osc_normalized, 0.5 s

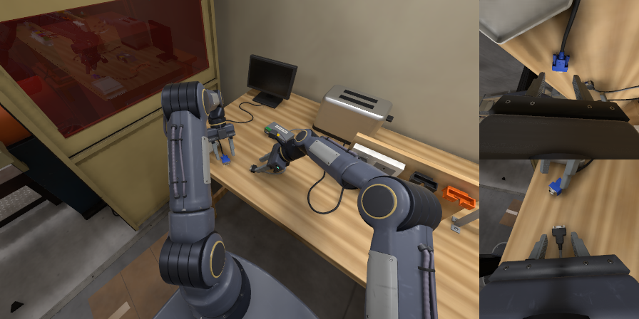R 470 299 895, -21 61 -77, 94 33 0, 47. L 420 443 895, -26 -46 -85, 87 -49 0, 55. Camera 34 52 1503, 50 41 -76, 63 -78 0

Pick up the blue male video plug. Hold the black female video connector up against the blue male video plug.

[-0.003, -0.008, -0.172, 0.000, 0.000, 0.000, 0.14, 0.003, 0.004, -0.171, 0.000, 0.000, 0.000, -0.01]
